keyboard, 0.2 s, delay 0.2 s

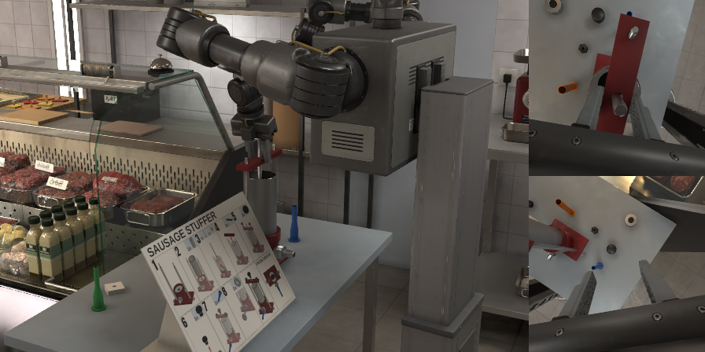R 59 429 2193, -36 93 -11, -30 0 95, 60. L -14 525 1890, 15 94 30, 89 0 -46, 36. Base. Camera 842, 0 29 96, 100 0 0

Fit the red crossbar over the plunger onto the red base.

L> f1 x10
